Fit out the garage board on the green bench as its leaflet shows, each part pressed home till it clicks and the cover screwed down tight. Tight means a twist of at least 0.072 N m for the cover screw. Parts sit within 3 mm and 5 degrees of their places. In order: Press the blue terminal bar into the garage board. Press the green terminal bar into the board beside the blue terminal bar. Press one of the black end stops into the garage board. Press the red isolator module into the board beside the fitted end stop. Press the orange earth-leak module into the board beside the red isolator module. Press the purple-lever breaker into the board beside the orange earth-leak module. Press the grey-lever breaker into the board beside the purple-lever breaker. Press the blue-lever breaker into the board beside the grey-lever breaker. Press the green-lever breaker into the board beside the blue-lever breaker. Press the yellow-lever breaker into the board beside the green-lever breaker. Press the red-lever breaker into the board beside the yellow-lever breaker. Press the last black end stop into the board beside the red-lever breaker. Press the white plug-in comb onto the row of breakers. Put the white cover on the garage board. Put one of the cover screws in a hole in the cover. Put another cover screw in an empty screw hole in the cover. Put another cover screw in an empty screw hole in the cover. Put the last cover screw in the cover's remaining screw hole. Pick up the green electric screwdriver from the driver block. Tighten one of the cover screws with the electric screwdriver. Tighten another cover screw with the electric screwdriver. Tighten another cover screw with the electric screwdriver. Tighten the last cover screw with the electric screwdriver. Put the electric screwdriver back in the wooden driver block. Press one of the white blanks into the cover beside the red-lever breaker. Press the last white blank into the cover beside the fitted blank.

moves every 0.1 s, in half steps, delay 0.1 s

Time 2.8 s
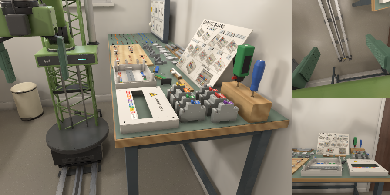C527 R439543356500600500598500518104e404432455

hold
B497500505
B489500516
B478500532
B467501547
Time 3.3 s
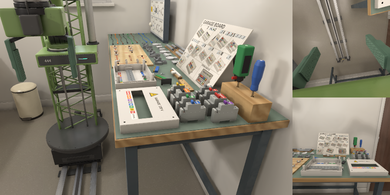C527 R449543364500600500597500523104e410432462

B459502558
B454504566
B452507569
B454509568
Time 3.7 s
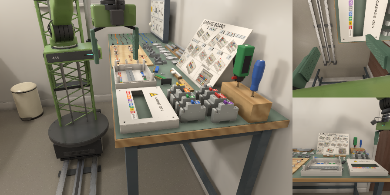C527 R489543406500600500591500541104e431432494

B458510562
B465511553
B474510541
B484506526
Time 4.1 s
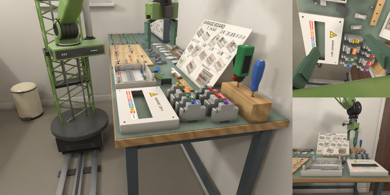C527 R519542447500600500583500556104e447432524

B494503510
hold
hold
hold
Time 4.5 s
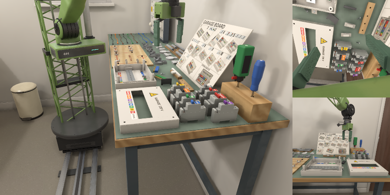C527 R521543451500600500582500557104e449432527

hold
hold
hold
R496502511
R488504528500498500500
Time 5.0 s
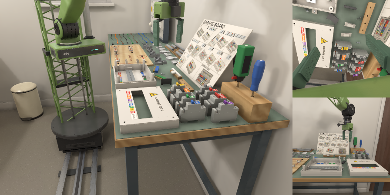C527 R521543451500600500582500557104e449431528

R478506551499494497500
R471510570498488493488
R466510585498480489500
R464512591496474488500
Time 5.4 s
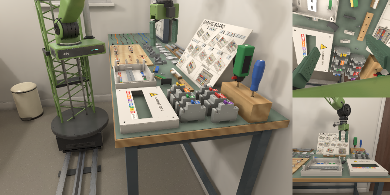C527 R517544462503600499579498561102e445424534

R462512595494472487500
R462512595492472487500
R462512595493474485500
R462512595492474487500
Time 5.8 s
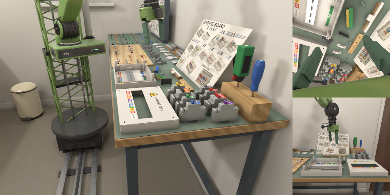C527 R508547485515599495562494578092e434409550

R463512593491472488500
R465510594491472488500
R467512588491476488500
R468510580493480489500
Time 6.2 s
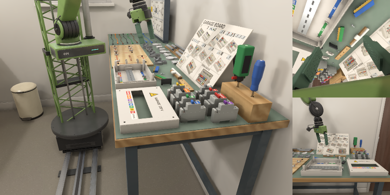C527 R500550506526596492545495589092e427400561

R472508568496486494500
R476508557497490497500
R483506541
R489504524
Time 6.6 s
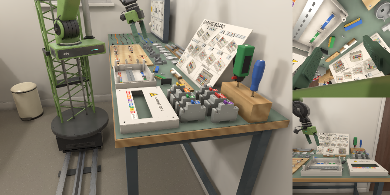C527 R494552520531595491535497593092e424397568

R496504511
hold
hold
hold
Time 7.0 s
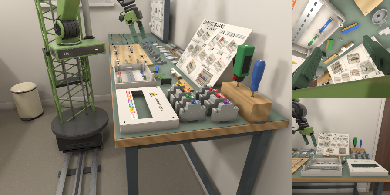C527 R493552522531595491535497593092e424396568

R515506501499498497500
R527510503499496496500
R530514504498494495500
R528512504496492492500
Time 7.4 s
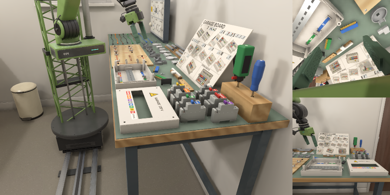C527 R497554522533594492533496594092e427398567

R528508504497490490500
R527508503497492490500
R527510503497492490500
R527510503496492492500
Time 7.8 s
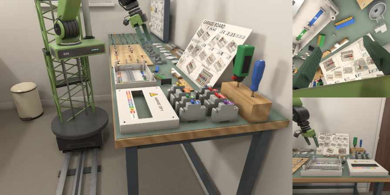C527 R502556523539592492528497596092e429400566

R527510501496492492500
R528508504495490490500
R532512505495490490500
R534514506495492490500
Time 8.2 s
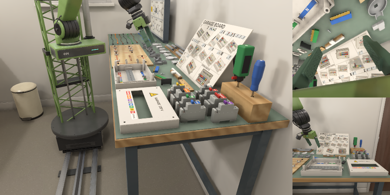C527 R509559524546588492520499598092e435403564

R530512504496494492500
R523508502498496495500
R513504500
R504502499
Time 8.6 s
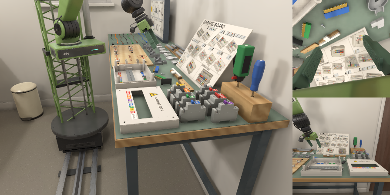C527 R515561525551586492516500599092e438405563

hold
hold
R500502500
R500508500e500508500
R500522500e499522502
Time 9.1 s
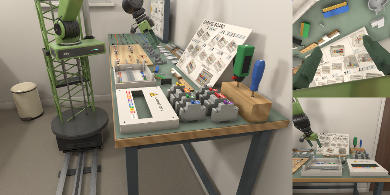C527 R515561525551586492516500599092e439405563

R500536500e500536500
R500548500e505544498
R500550500e506546496
R500546500e503544497
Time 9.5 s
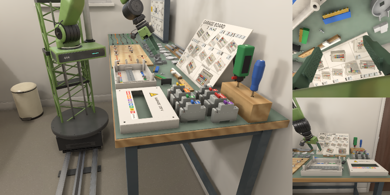C527 R515572525551586492516500599092e440415562

R499540502e500540500
R500540500e499540502
R500542500e500542500
R500540500e499540502
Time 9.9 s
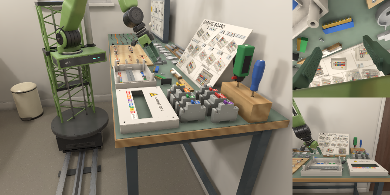C527 R515580525551586492516500599092e440422562

R500536500e497538503
R500528500e492534506
R500516500e492520506
hold
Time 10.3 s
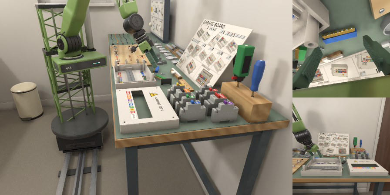C527 R515587525551586492516500599092e438431563

R500500500
hold
hold
R501516498
R501532498500498500500
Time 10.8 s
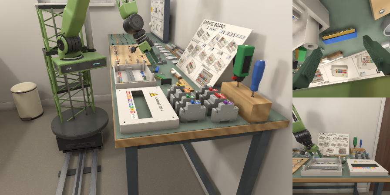C527 R515587525551586492516500599092e438431563

R501536498
R498524499
R500514500
R500506500
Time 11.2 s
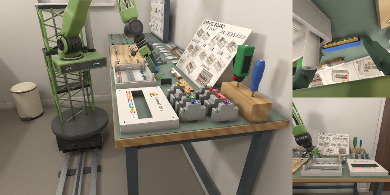C527 R515594524551586492516500599092e443435559

hold
R500504500499500502490
R500504500499500502490
R500504500500500500480
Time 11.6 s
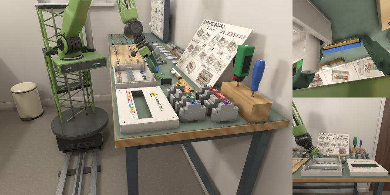C527 R515594525551586492516500599088e443435559

hold
hold
hold
hold
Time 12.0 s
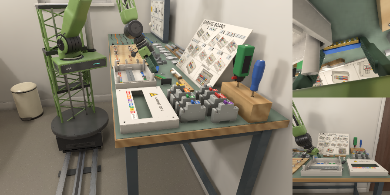C527 R515594524551586492516500599079e443435559

hold
R500484500
R501468498
R496454492504504499500
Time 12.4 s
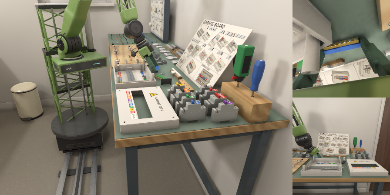C527 R515592524551586492516500599079e441433561

R492452480507508498500
R487452470512512496500
R487460464517516495500
R484470454521524495500
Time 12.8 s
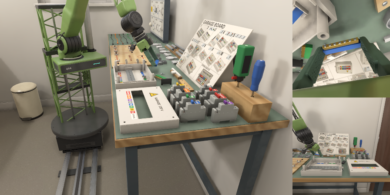C527 R513582520552585494523493597079e432429561

R481472451526530492500
R480478448531534492500
R480480444535536491500
R479484440539538492500
